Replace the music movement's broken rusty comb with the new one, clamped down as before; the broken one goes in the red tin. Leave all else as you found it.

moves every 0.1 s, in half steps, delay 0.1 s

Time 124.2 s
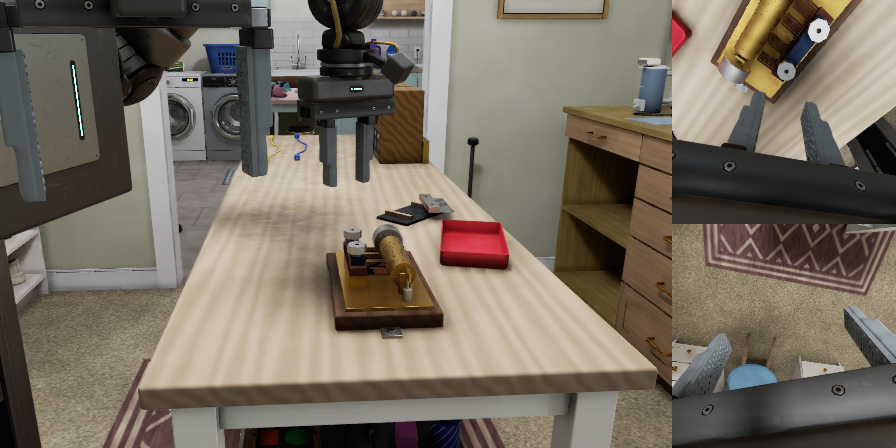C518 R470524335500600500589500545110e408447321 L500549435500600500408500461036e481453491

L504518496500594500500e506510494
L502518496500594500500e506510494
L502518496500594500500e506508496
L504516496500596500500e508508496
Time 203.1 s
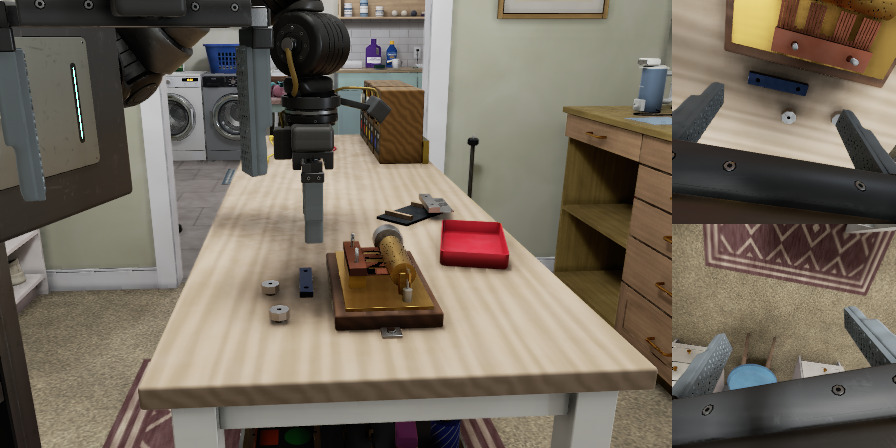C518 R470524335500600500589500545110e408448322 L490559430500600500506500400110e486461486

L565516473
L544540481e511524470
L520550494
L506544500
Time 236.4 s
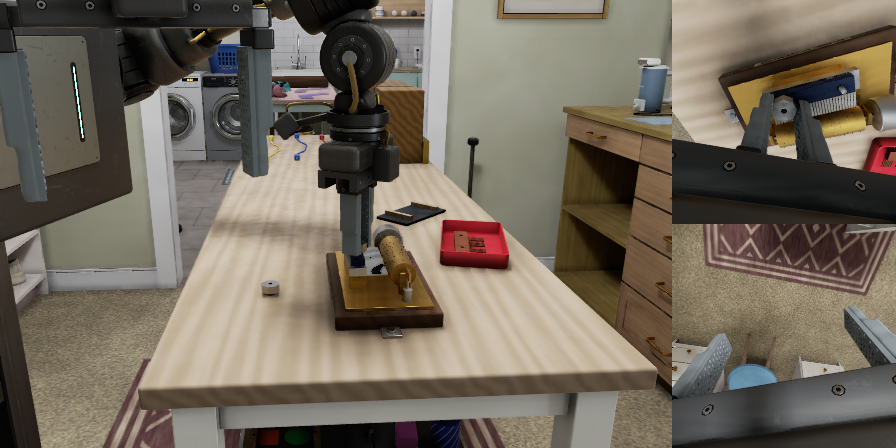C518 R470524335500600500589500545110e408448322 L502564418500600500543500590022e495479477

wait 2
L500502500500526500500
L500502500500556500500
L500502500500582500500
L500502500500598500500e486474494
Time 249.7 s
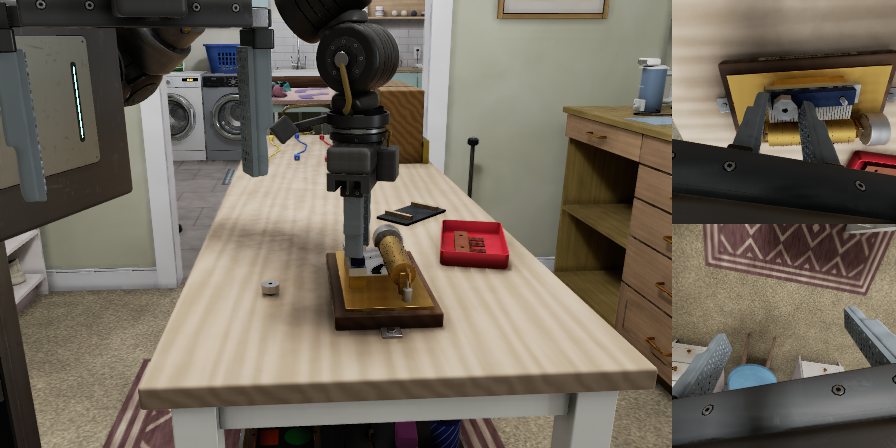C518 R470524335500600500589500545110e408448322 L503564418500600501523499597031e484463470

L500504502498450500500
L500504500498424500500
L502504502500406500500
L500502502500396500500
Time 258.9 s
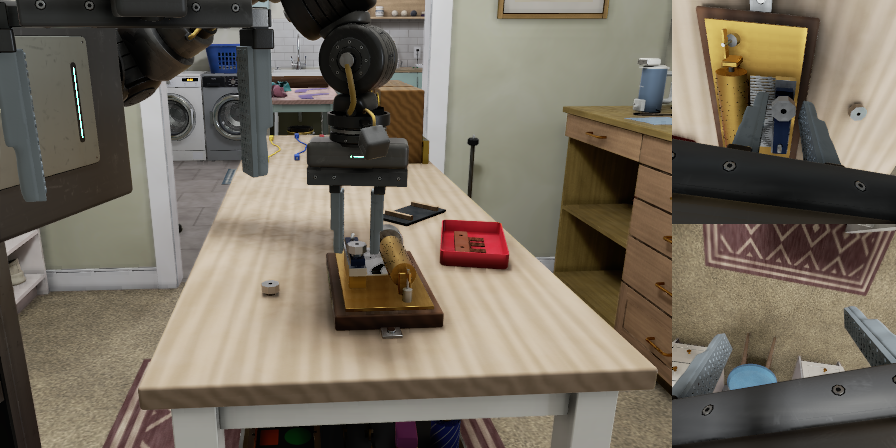C518 R470524335500600500589500545110e408448322 L502565418500600500400500498031e491472475

L500504502500394500500
L500502502500392500500
L500502500502390500500e506512502
L500502500502392500500
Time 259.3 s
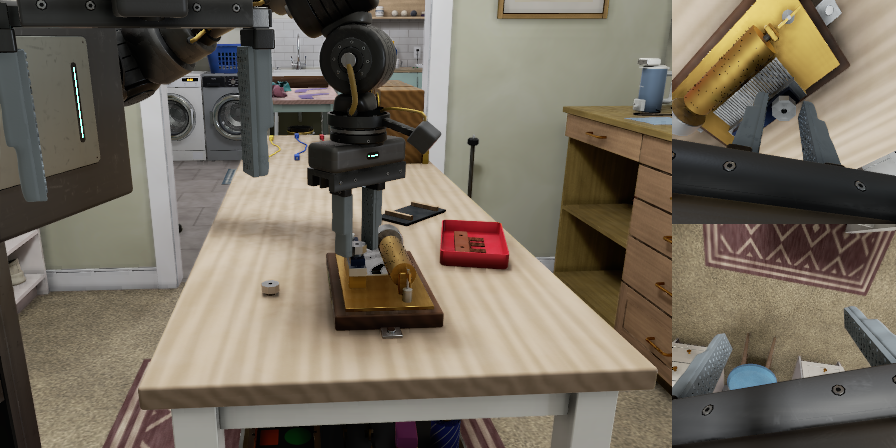C518 R470524335500600500589500545110e408448322 L502565418500600499424499435031e494477477

L500502500500392500500e498496500
L502504502500392500500
L500502502500392500500e496490500
L500502500500394500500
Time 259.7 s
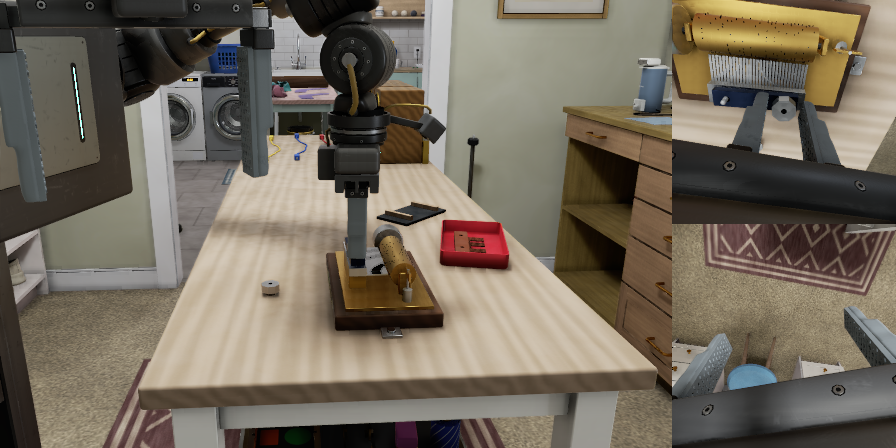C518 R470524335500600500589500545110e408448322 L503565418500600500503500400031e495478477

L500502500500392500500e498494500
L500504500500392500500e496492500
L500502500500392500500
L500502502500392500500e496492500
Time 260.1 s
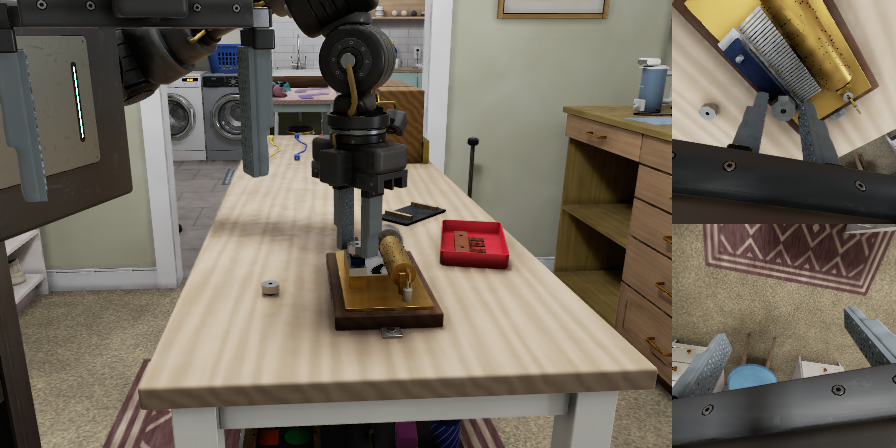C518 R470524335500600500589500545110e408448322 L502565418500600500573499432031e495477477

L502502502500392500500
L500502500500392500500e498496500
L500504500500390502500e498496500
L500502502500394500500
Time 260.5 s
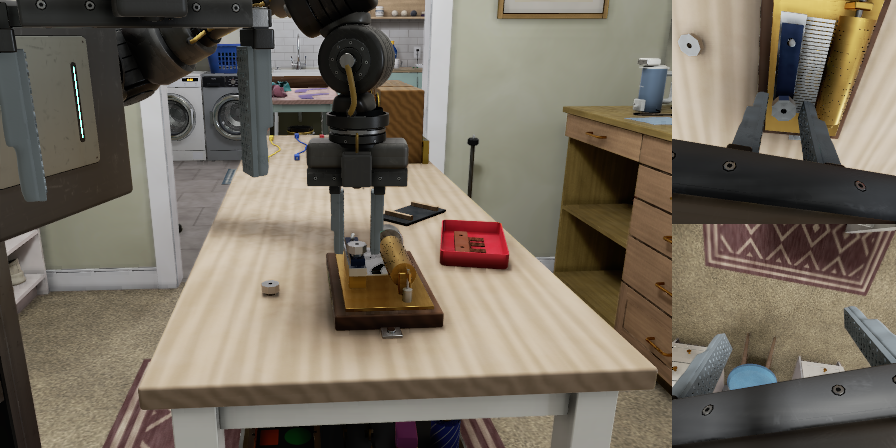C518 R470524335500600500589500545110e408448322 L502565418500600500600500504031e495478477

L500502502500392500500e498494500
L500502502500392500500
L500500500500406500500e500502500
L500504500500426500500
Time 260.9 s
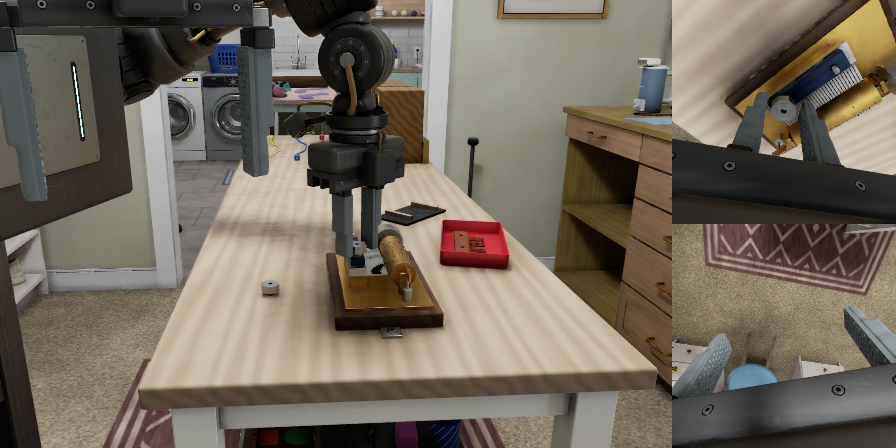C518 R470524335500600500589500545110e408448322 L502565418500600500568499573031e495478477

L502502500500454500500
hold
hold
hold
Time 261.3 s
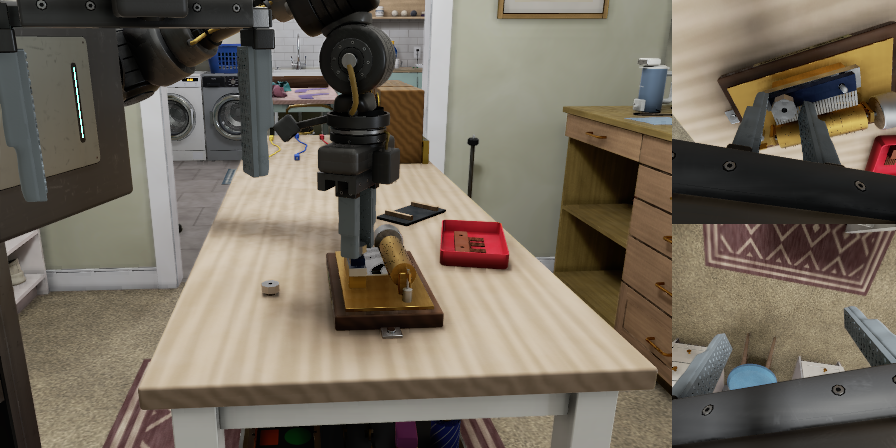C518 R470524335500600500589500545110e408448322 L503565418500600500545500589031e495480477

L500502502500500500484
hold
hold
hold
hold
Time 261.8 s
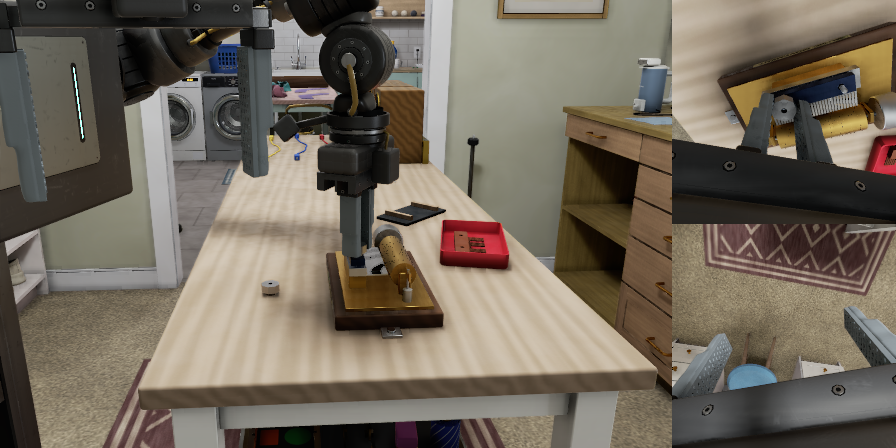C518 R470524335500600500589500545110e408448322 L503565418500600500545500589022e495480477

hold
L500502502500510500492
L500502502500534500500
L500502502500562500500e492482498
L500502502500588500500
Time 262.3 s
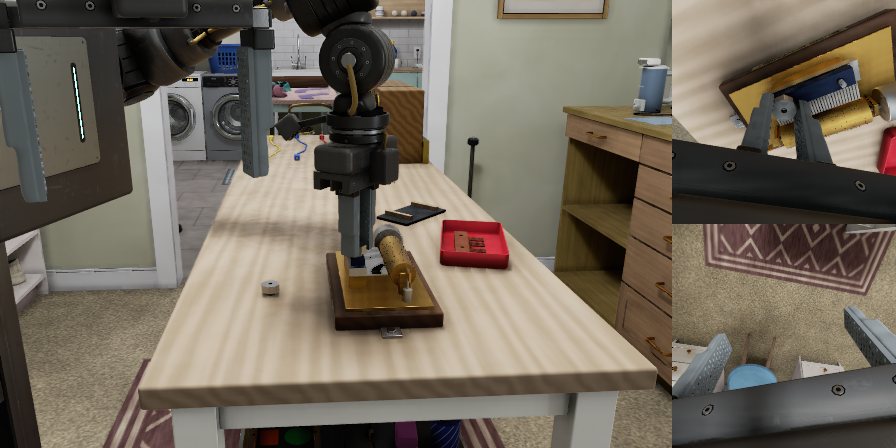C518 R470524335500600500589500545110e408448322 L503565418500600500560500580022e495479477

L500502502500602500500
L500502502500606500500e486474496
L500502502500596500500
L500502502500570500500
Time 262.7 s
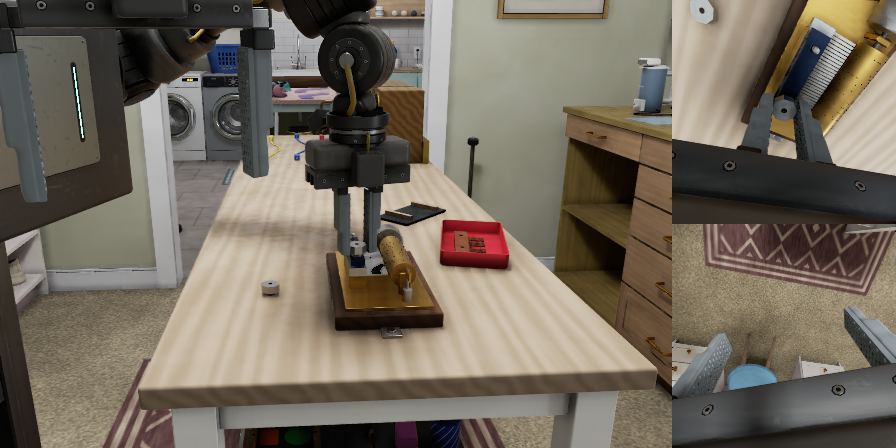C518 R470524335500600500589500545110e408448322 L502565418500600500596500529022e493475476

L500502502500548500500
L502502502500538500500
L502502502500534500500
L502502502500534500500e492486498
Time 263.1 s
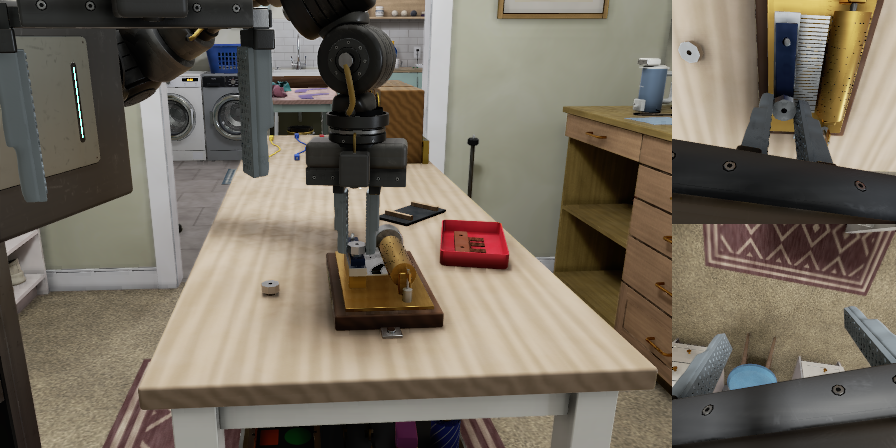C518 R470524335500600500589500545110e408448322 L502565418500600500599500484022e492473476

L502502502500546500500
L502502502500574500500
L502502502500596500500e486476494
L502502502500606500500
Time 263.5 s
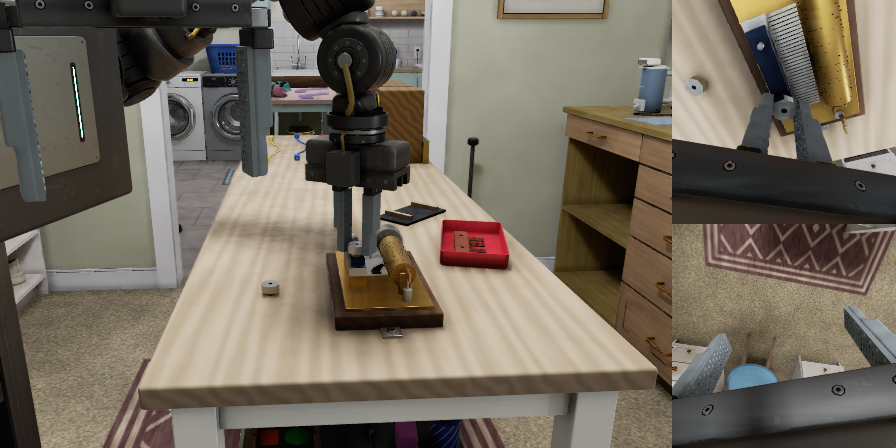C518 R470524335500600500589500545110e408448322 L502565418500600500583500444022e491471475

L502502502500608500500
L502502502500610500500e480476492
L502502500500608500500e486482494
L502502500500608500500
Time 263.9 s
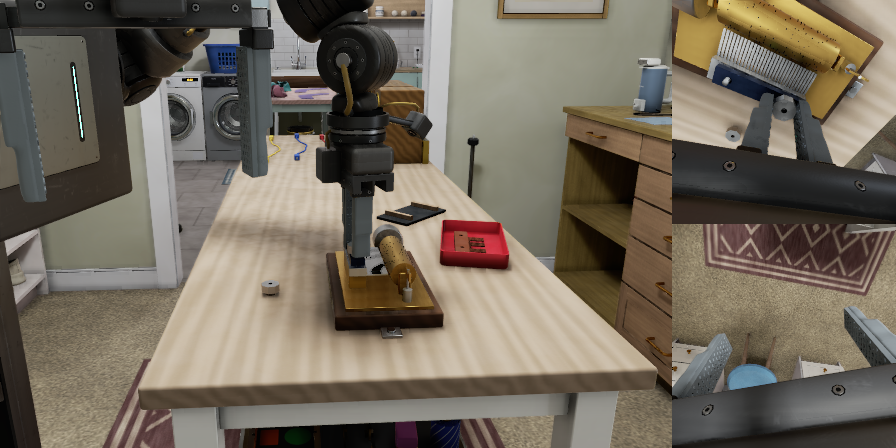C518 R470524335500600500589500545110e408448322 L502565418500600500518500402022e488467473

L502502500500608500500e498496500
L502502500500608500500
L502502500500608500500e500498502
L502502500500610500500
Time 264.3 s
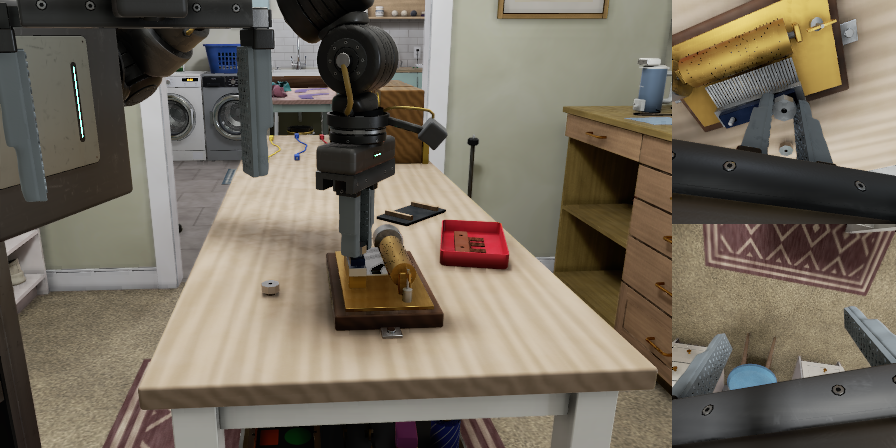C518 R470524335500600500589500545110e408448322 L502565418500600500443500418022e487466473

L500502500500500500500e498496502
hold
hold
hold
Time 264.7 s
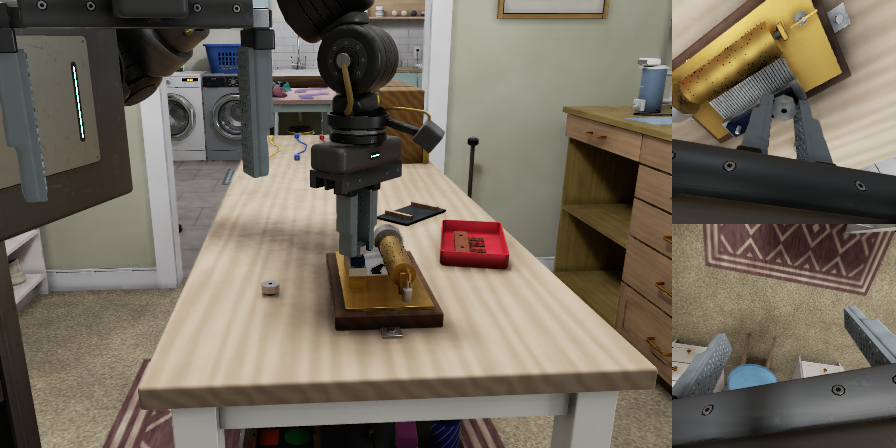C518 R470524335500600500589500545110e408448322 L502565418500600500435500424022e487466473

hold
L502502500500498500513
hold
hold
hold
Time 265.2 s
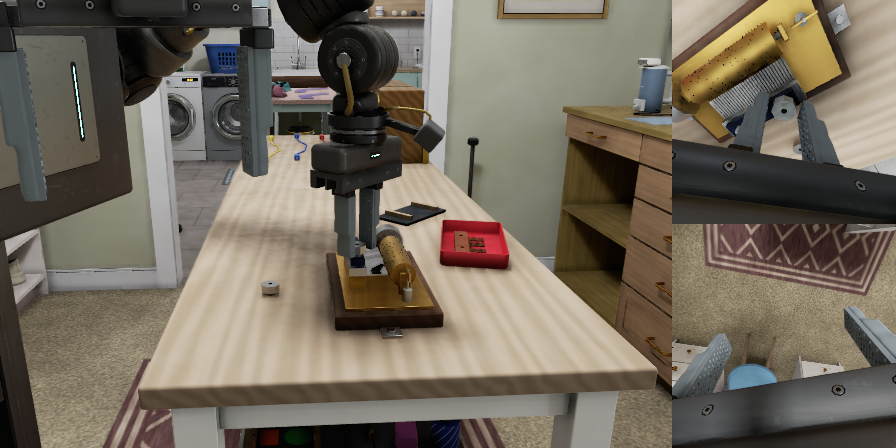C518 R470524335500600500589500545110e408448322 L503565418500600500435500424035e487466473

hold
L498494502
L498478502500498500500
L488468504500478500500
L468466509500450500500
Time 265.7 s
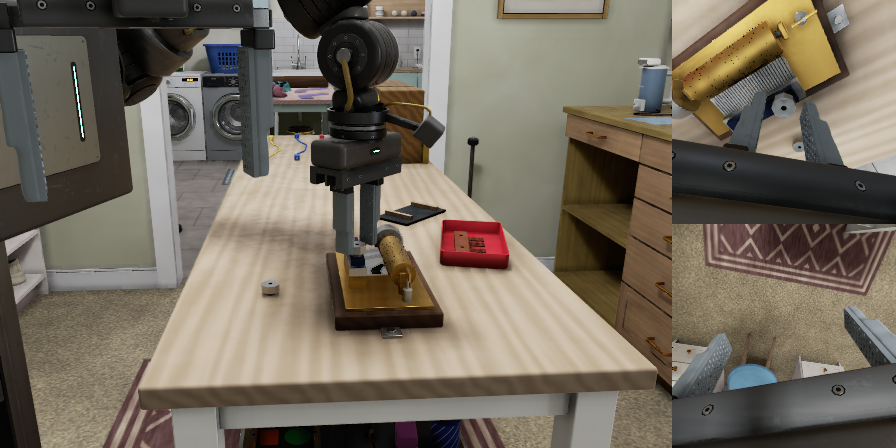C518 R470524335500600500589500545110e408448322 L502563418500600500436500423035e486465473

L446476515500426500500
L432488517500412500500e499486526
L428502519500406500500e500494518
L426512518500406500500e504502512
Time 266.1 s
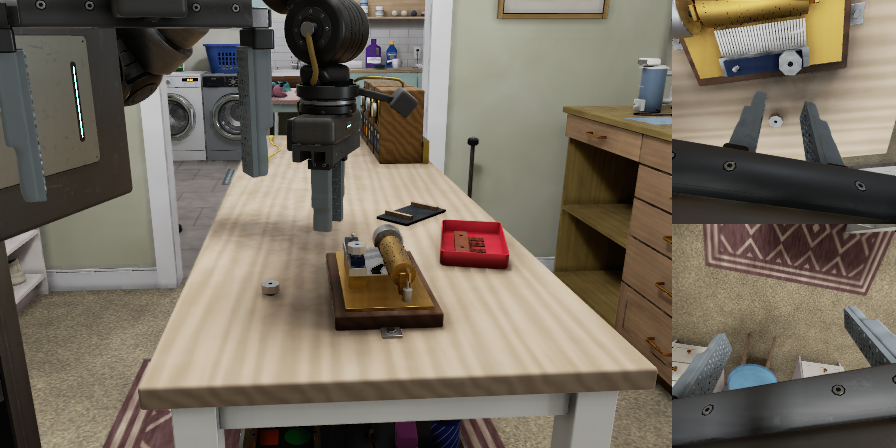C518 R470524335500600500589500545110e408448322 L492557421500600500479500402035e486462478

L434528515500404502500e510516504
L446542513500404502500
L466554511500412502500
L482558506500422502500
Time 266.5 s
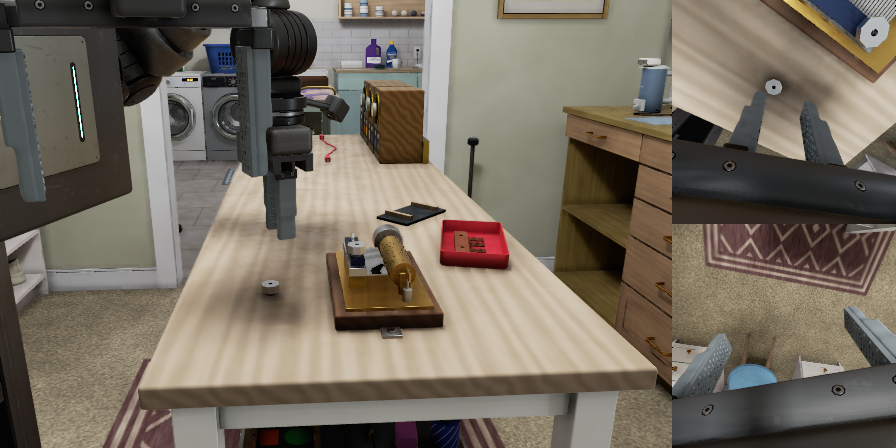C518 R470524335500600500589500545110e408448322 L478562424500600500546499411035e488465479

L492552502500444500500
L496538500502470500500
L500522500500488500500
L500510500500496500500
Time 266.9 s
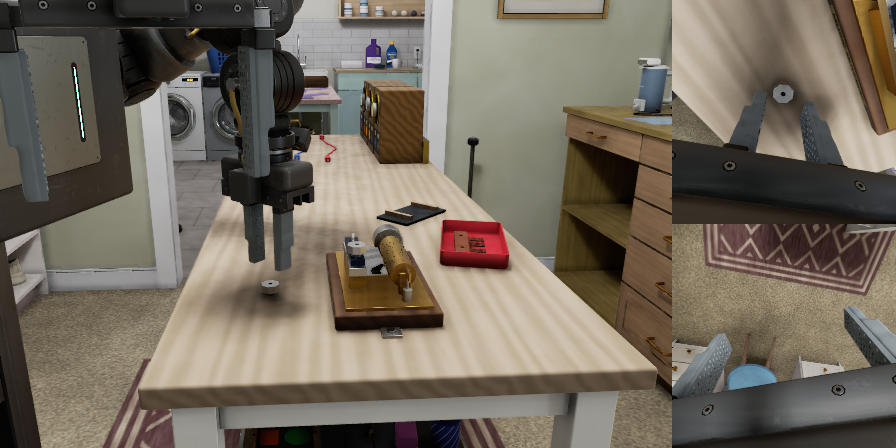C518 R470524335500600500589500545110e408448322 L476572424500600500578500438035e492473476

hold
L502502502
hold
L500508502
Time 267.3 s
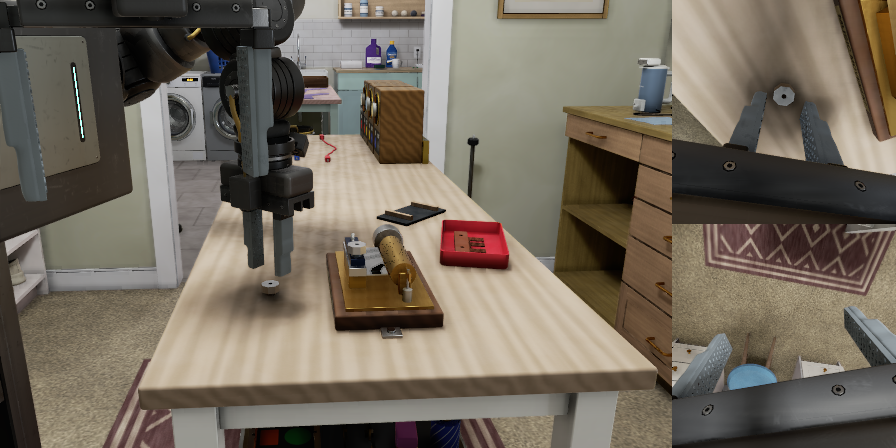C518 R470524335500600500589500545110e408448322 L476573424500600500580500439035e493474476

L500518502
L500526502e504508496
L500528502e504508494
L500524500
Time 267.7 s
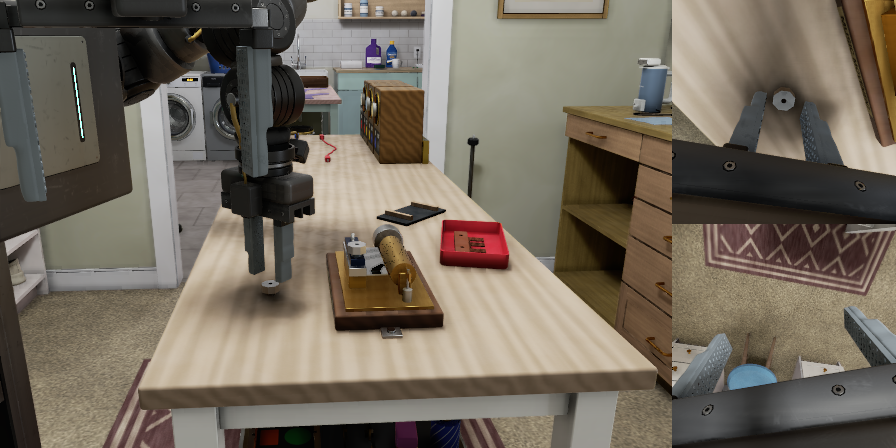C518 R470524335500600500589500545110e408448322 L476576425500600500580500439035e493476475

L500522500
L500516500
hold
L502502502
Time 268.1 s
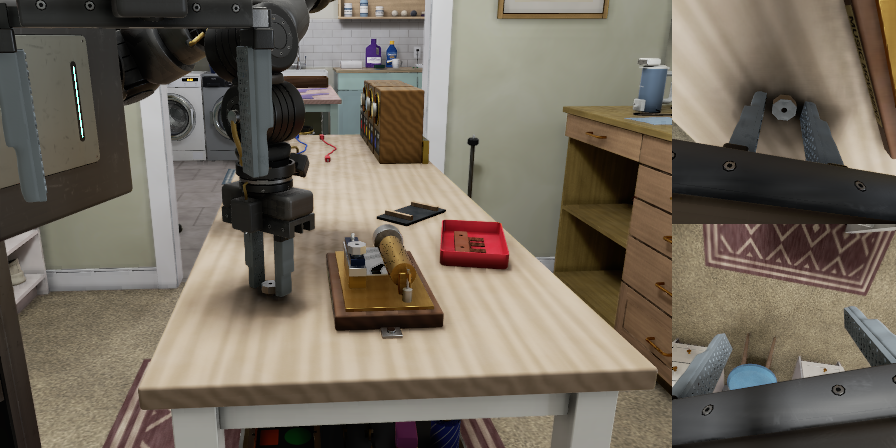C518 R470524335500600500589500545110e408448322 L476580425500600500580500439035e494479474

hold
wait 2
L500502500500500500481
hold
hold
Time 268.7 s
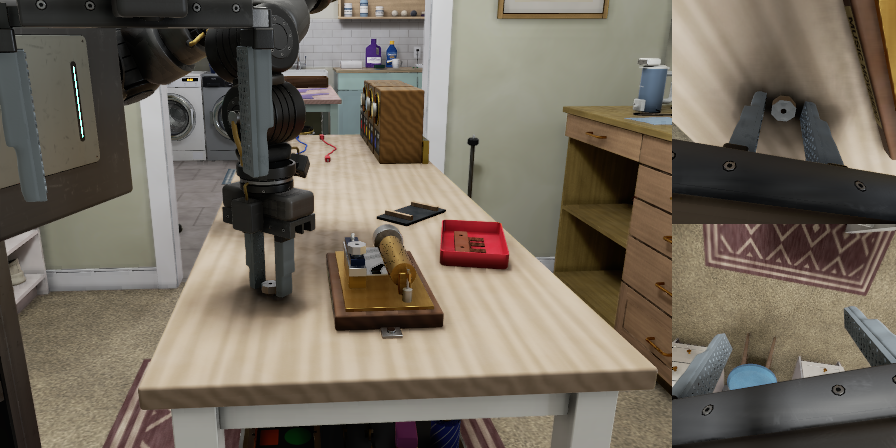C518 R470524335500600500589500545110e408448322 L476580425500600500580500439035e494479474

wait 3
L500504502500500500492
hold
hold
L500486502500496502500
L500468502500486502500
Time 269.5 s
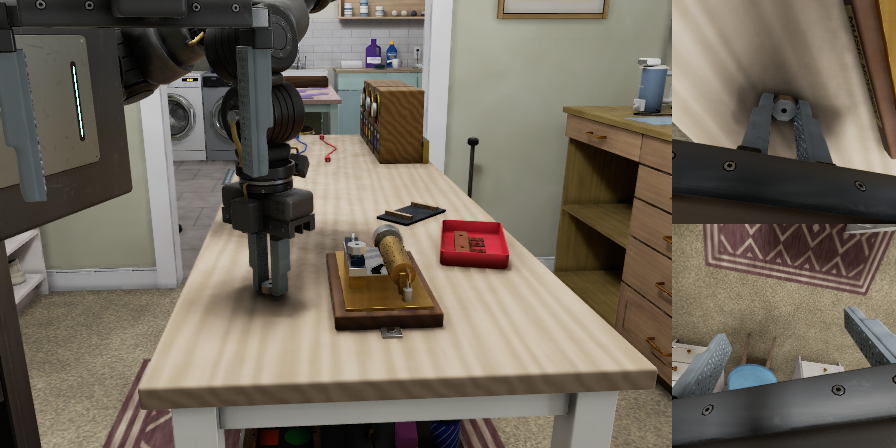C518 R470524335500600500589500545110e408448322 L476580425500600500580500439022e494479474

L502442500500460500500
L504424500500434500500
L514422504500416500500e479446534
L528430507500406500500e481454538
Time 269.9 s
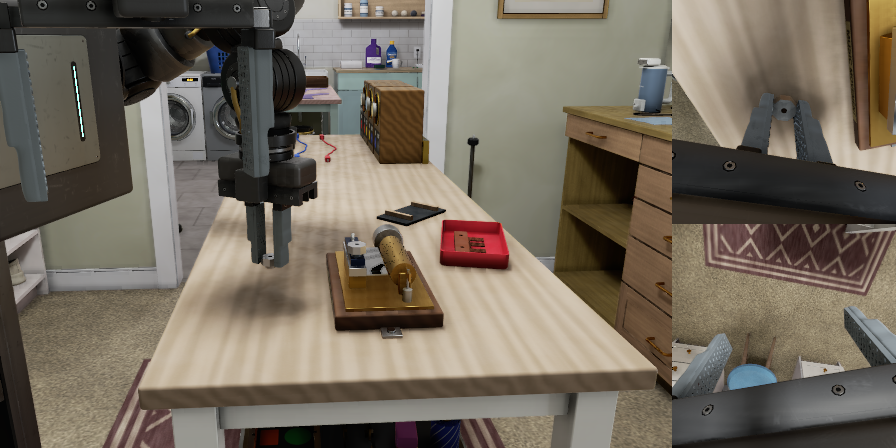C518 R470524335500600500589500545110e408448322 L476569425500600500593500463022e492472478

L548450515500404500500e493474540
L566466521500402500500e503492540
L578486522500404500500e509504536
L582500522500408500500e513514530
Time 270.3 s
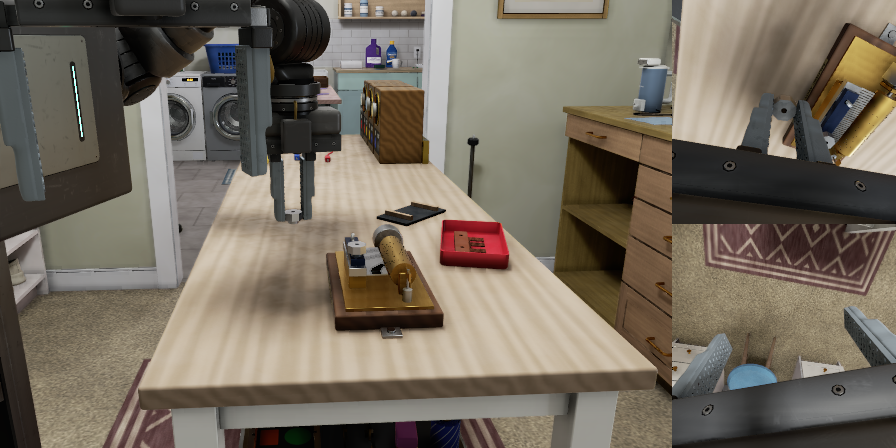C518 R470524335500600500589500545110e408448322 L485556427500600500595500532022e490466486

L570508521500424500500e512516520
L550514515500442500500
L530518509500462498500
L516522506500480498500
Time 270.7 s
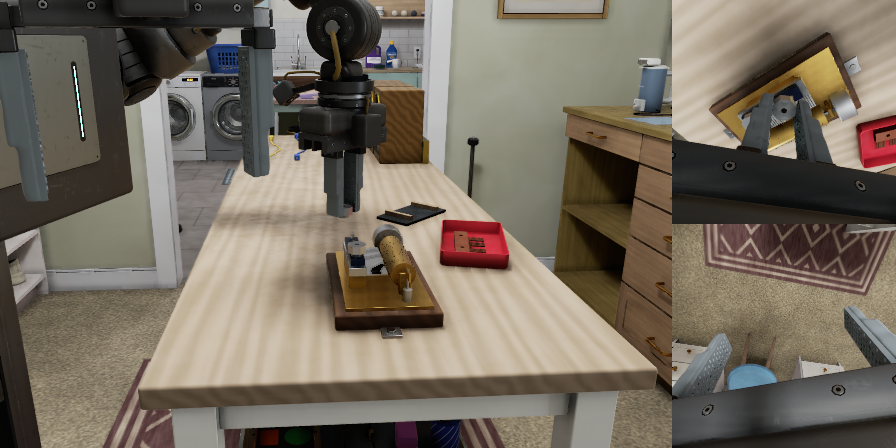C518 R470524335500600500589500545110e408448322 L500557431499600500563501578022e493470491

L506522502500492500500
L502518500
hold
hold
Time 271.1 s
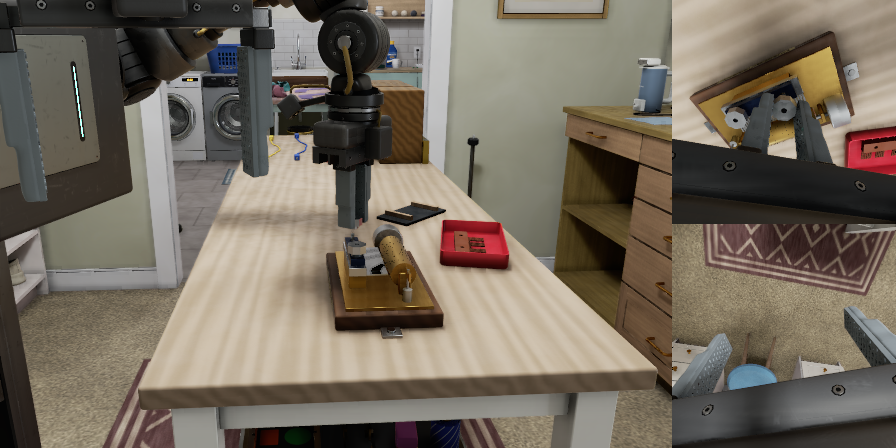C518 R470524335500600500589500545110e408448322 L502561432500600500555500583022e495473491

hold
L500502500500498500500
L500506500500488500500
L500508502500480500500
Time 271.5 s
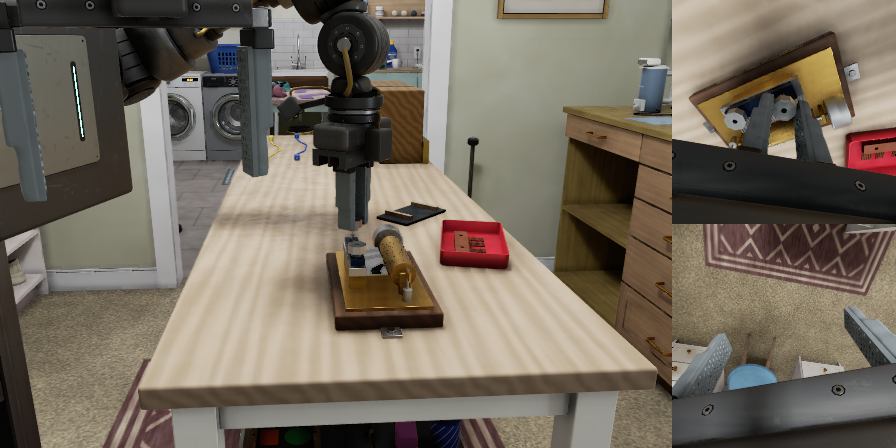C518 R470524335500600500589500545110e408448322 L502561432500600500554500584022e495473491

L500512502500484500500
L500512502
L500514500
L500514500
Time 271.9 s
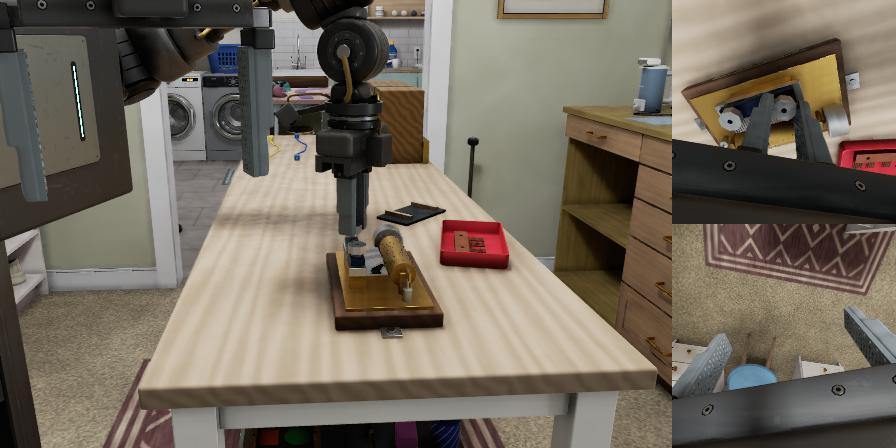C518 R470524335500600500589500545110e408448322 L502563432500600500546500589022e496475491

L500514500
L500502500
hold
hold
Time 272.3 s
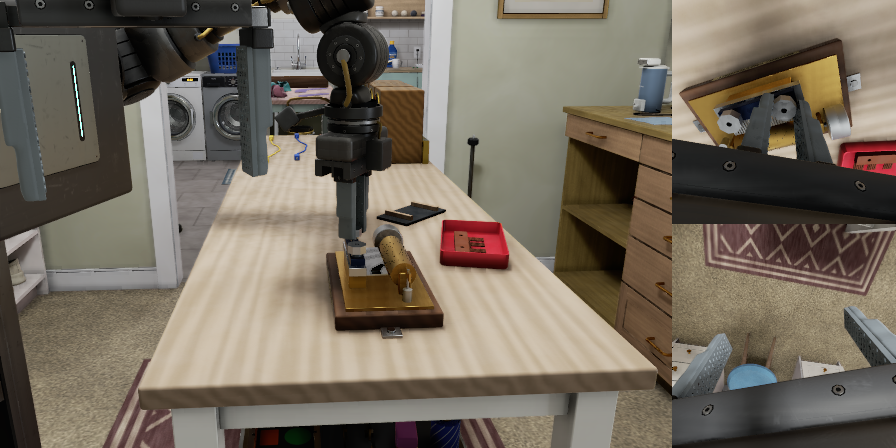C518 R470524335500600500589500545110e408448322 L502564432500600500546500589022e496476490

hold
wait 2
L500502502500526500500
L500502502500556500500
L500502502500582500500
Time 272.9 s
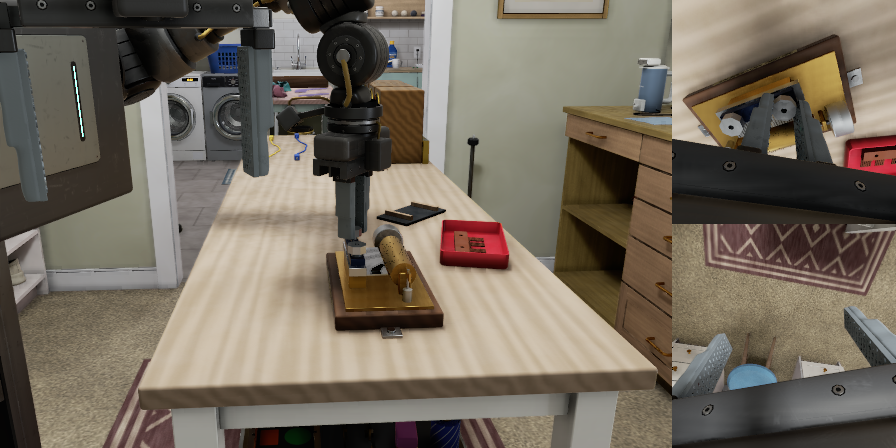C518 R470524335500600500589500545110e408448322 L502564432500600500552500585022e496476490

L500502502500598500500e490480496
L500502502500606500500
L500502500500608500500
L500502500500608500500e488478494
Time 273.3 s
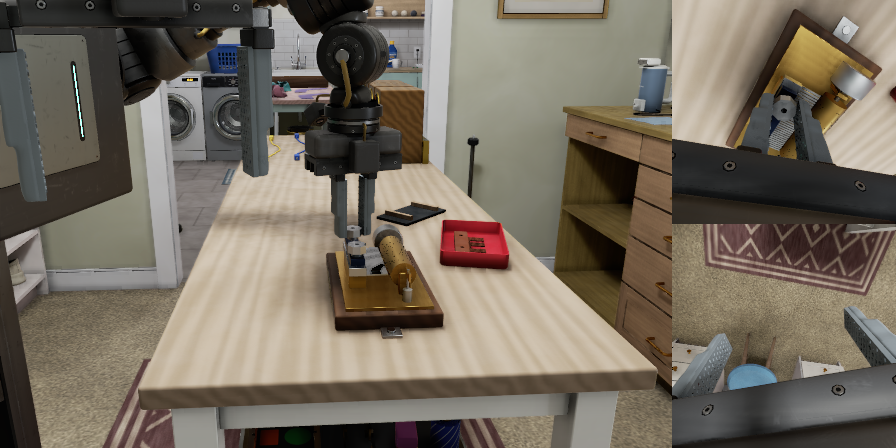C518 R470524335500600500589500545110e408448322 L502564432500600500594500534022e495473490

L500502500500606500500
L500502502500608500500
L500502502500608500500e486478496
L500502502500608500500
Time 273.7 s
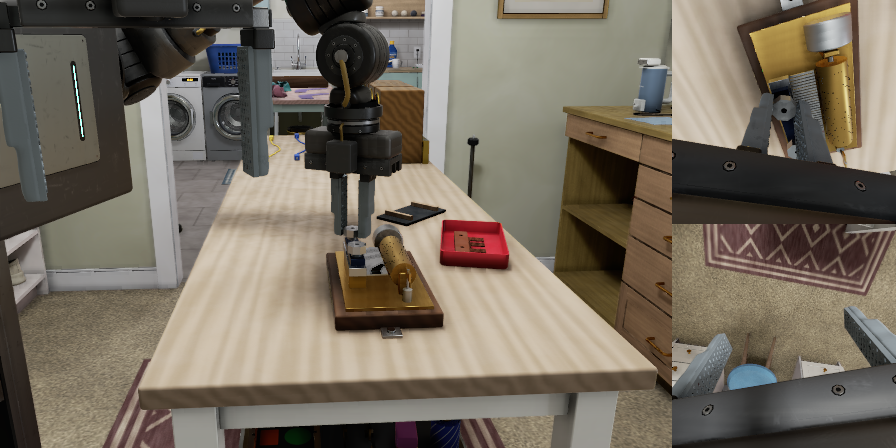C518 R470524335500600500589500545110e408448322 L502564432500600500591500458022e493470489

L500502502500608500500
L500502502500608500500e486478492
L500502502500606500500
L500502502500608500500
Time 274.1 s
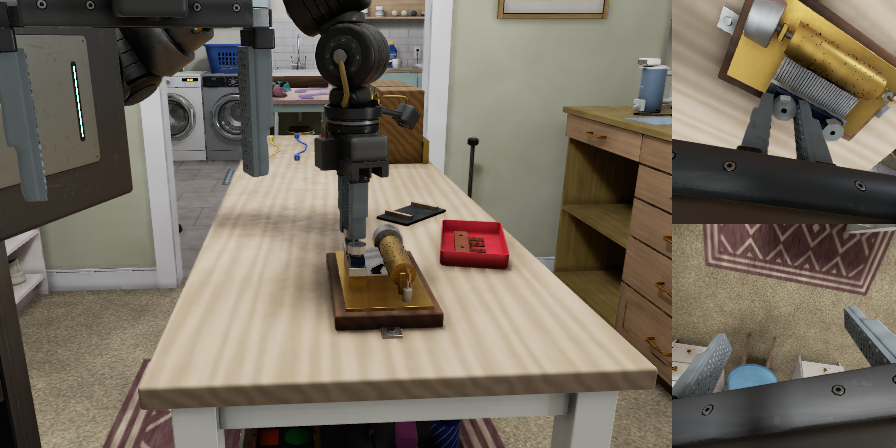C518 R470524335500600500589500545110e408448322 L502564432500600500524500403022e491466487

L500502502500608500500e496494498
L500502502500608500500
L500502502500608500500
L500502502500608500500e500502502
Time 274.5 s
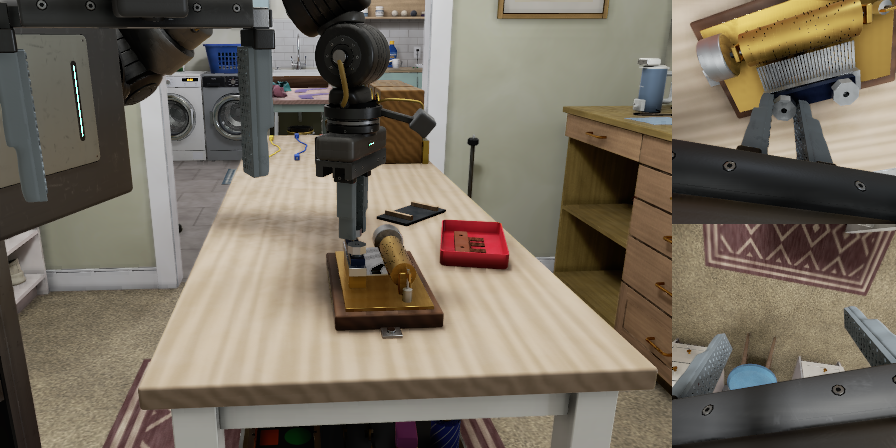C518 R470524335500600500589500545110e408448322 L502564432500600500449500414022e489464486

L500502502500608500500
L500502502500608500500
L500504502500608500500e500498500
L500504500500608500500
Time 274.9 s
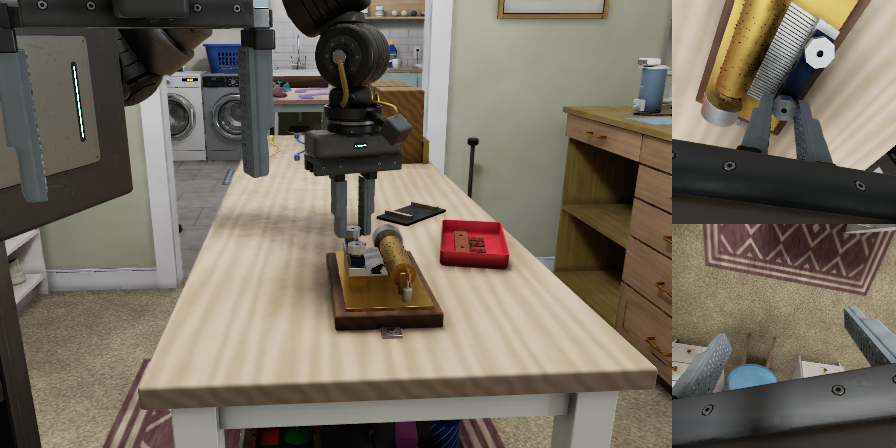C518 R470524335500600500589500545110e408448322 L502564432500600500403500476022e489464486

L500504500500608500500e500500500
L500504502500608500500e500500502
L500504502500606500500
L500504502500606500500e500500502
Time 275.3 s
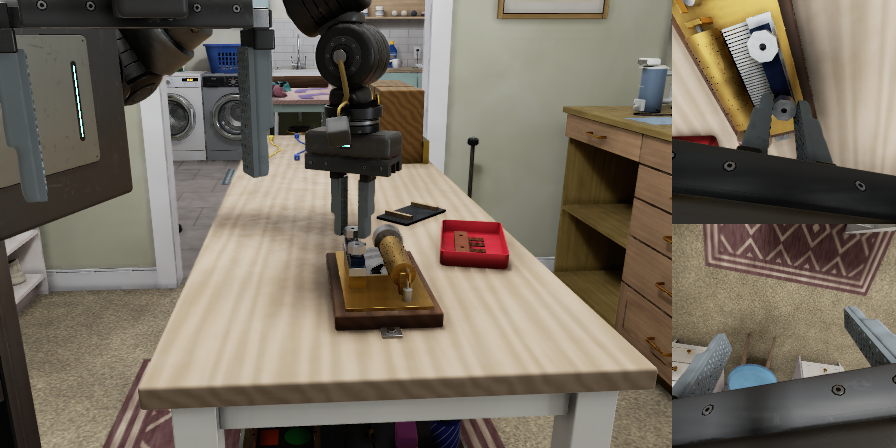C518 R470524335500600500589500545110e408448322 L502564432500600500415500552022e489464486

L500504502500608500500
L500504502500608500500
L500504502500606500500
L500504502500590500500
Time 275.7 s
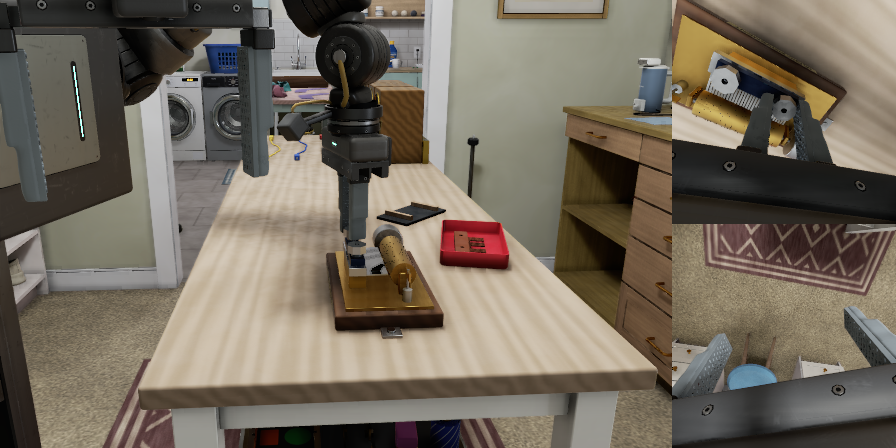C518 R470524335500600500589500545110e408448322 L502564432500600500476500597022e489463486

L500504502500570500500
L500504502500540500500
hold
L500504502500502500500
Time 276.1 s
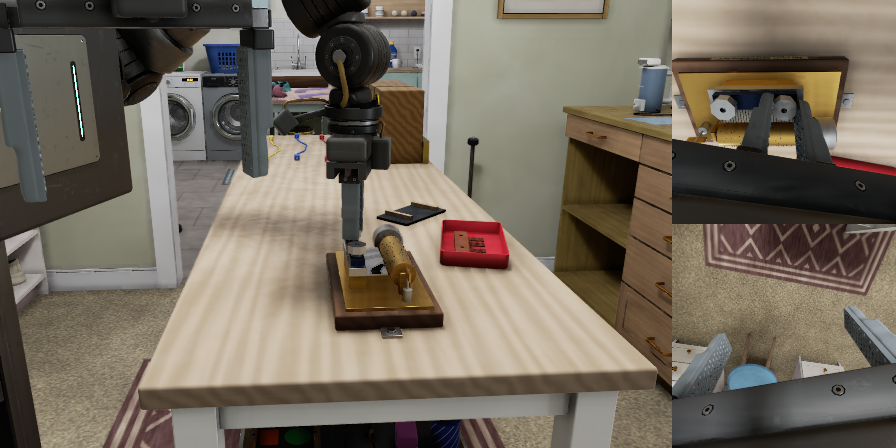C518 R470524335500600500589500545110e408448322 L502564432500600500519500598022e487462485

hold
L500504502500500500510
L500504502500500500509
hold
hold
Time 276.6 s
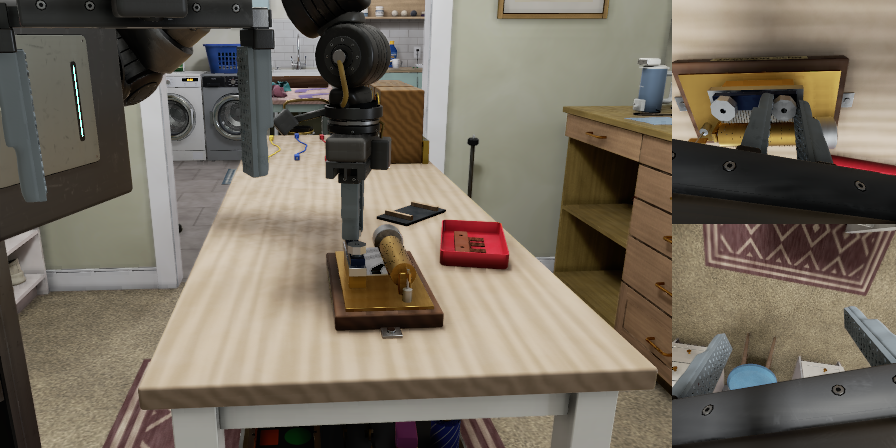C518 R470524335500600500589500545110e408448322 L502564432500600500520500598029e487462484

L500502500500494500500
L500502500500472500500
L502502500500446500500
L502502500500422500500
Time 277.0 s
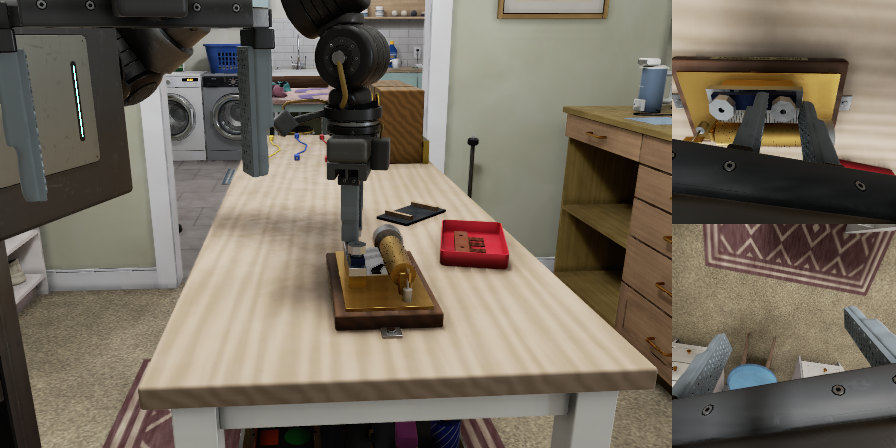C518 R470524335500600500589500545110e408448322 L501565432500600500511500599031e488462485

L502502500500402500500
L500502500500394500500
L500502500500394500500e508510508
L500502502500392500500
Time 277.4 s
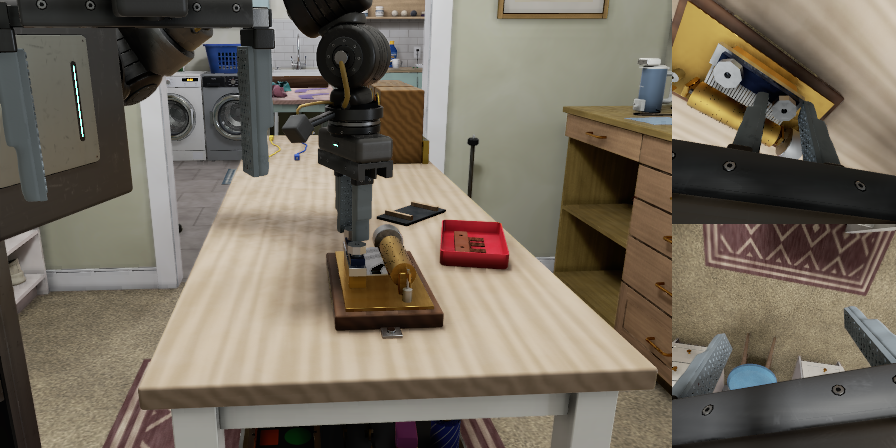C518 R470524335500600500589500545110e408448322 L502564432500600500448500585031e490466486

L500502502500392500500
L500502502500392500500
L500502500500392500500e506510506
L500504500500394500500
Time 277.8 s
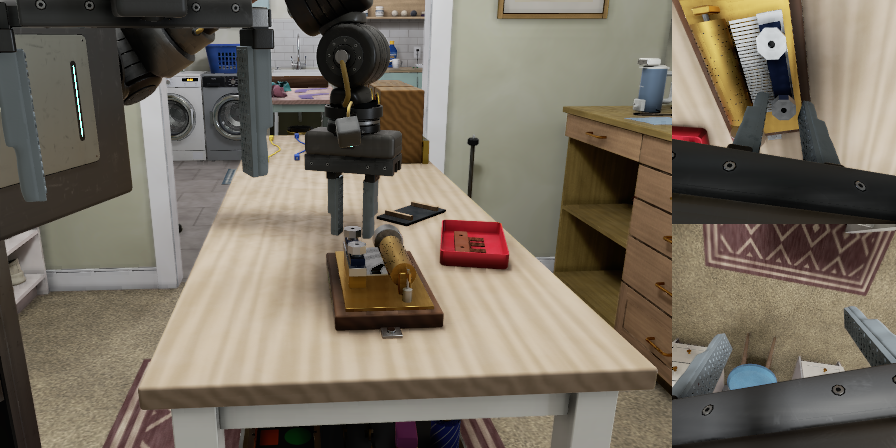C518 R470524335500600500589500545110e408448322 L502564432500600500403500523031e493469488

L500502500500392500500
L500502500500394500500
L500502500500392500500
L502502502502392500500e504508502
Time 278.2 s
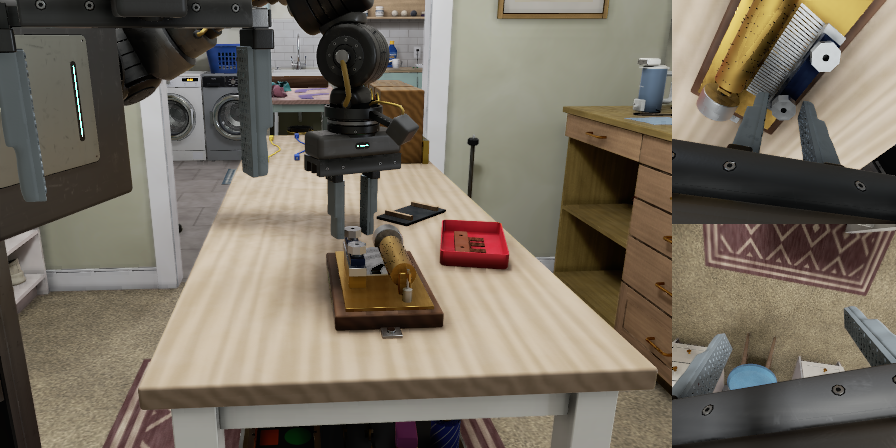C518 R470524335500600500589500545110e408448322 L501564432500600500414500448031e495473490

L500504502502392500500
L500502500500392500500
L500502500500394500500
L500502500500392500500e498496500
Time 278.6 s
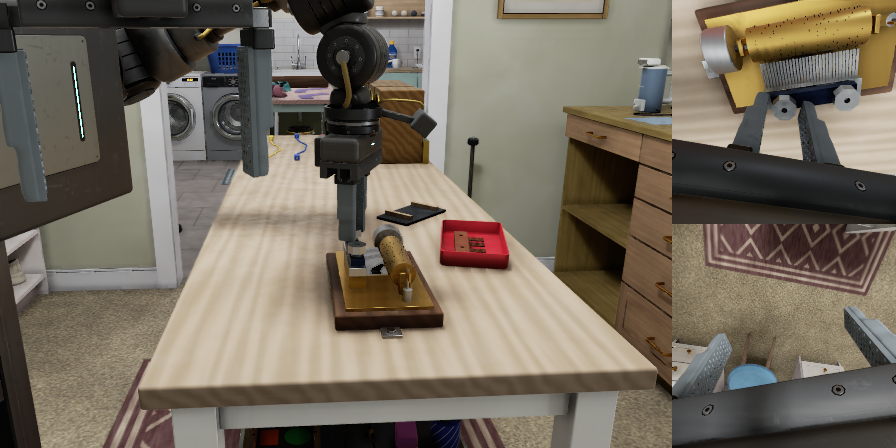C518 R470524335500600500589500545110e408448322 L502564432500600500477500403031e496476490

L500504500500394500500e492484496
L500502500500394500500
L500502500500394500500
L500502502500392500500e498494500
